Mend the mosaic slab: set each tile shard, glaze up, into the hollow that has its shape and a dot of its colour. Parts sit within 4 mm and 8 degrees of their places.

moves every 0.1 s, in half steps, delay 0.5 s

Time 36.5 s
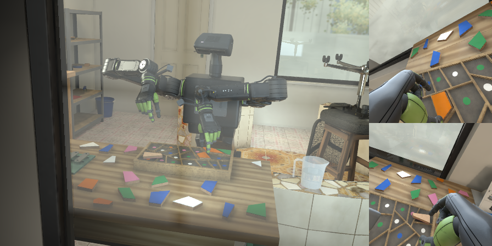C517 R475596590532594491467502406028t515517625i515577626m507543574r490541566l478539559e416561675 L526623579500600498473502596038t515489624i514417625m506456566r490459559l478459553e594563591

R498536490 L561474515500536500500m500500501
R499518498 L546488512500526500500
L529498508500516500500r500501501l501500501
L515504505500508500500
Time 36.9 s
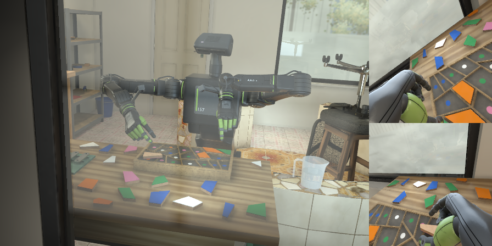C517 R472615575572568491488500401028t515517625i515577626m507543574r490541566l478539559e412581676 L544608583500600498509502600039t515490624i514416625m506456573r490459563l478460556e619558597

Lr500501501
Ll500501501
hold
R503498501
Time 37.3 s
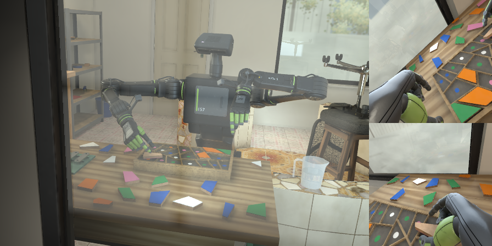C517 R471622573573568492490500400028t515517625i515577626m507543574r490541566l478539559e413586672 L556604585500600498532502595039t515490624i514416625m506457574r490459565l478460558e640563606

R500510500504498499500
R499526498512498498500
R499530498514500499500e504500483
R501526502511500500500e503496486
R501514502506500500500
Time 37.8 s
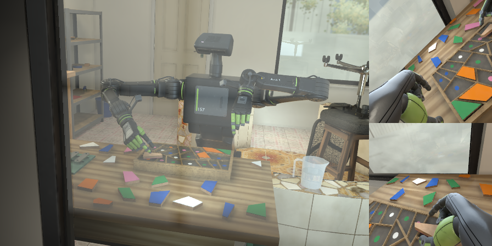C517 R471622572573568492490500401028t515517625i515577626m507543574r490541566l478539559e413586672 L557604586500600498534502594039t515490624i514416625m506456574r490460566l478461559e643564607

hold
hold
hold
Rt500507500i500495500
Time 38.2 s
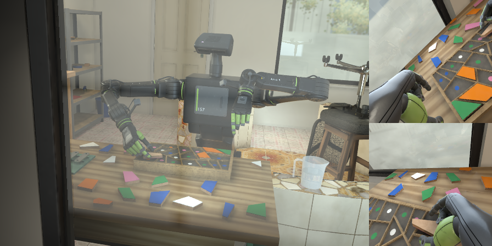C517 R471628572574567498491507401028t515517625i515577626m507543574r490541566l478539559e414587670 L557604586500600498534502594039t515490624i514416625m506456574r490460566l478461559e642564607

R501498502501502502500
Ri500494500
Rt500505500i500494500
Rt500504500i500494500
Rt500504500i500494500
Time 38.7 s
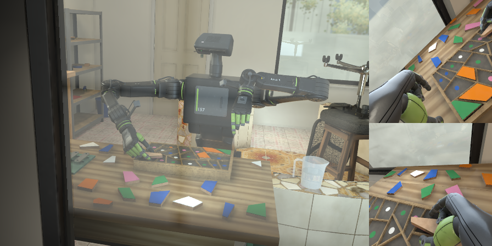C517 R471629572574567499491509401028t515517625i515577626m507543574r490541566l478539559e414587669 L557604586500600498534502594039t515490624i514416625m506456574r490460566l478461559e642564607

Rt500505500i500494500
Rt500505500i500494500
Rt500502499i500497499
Rt500506498i501493498m500500499r500500499l500500499
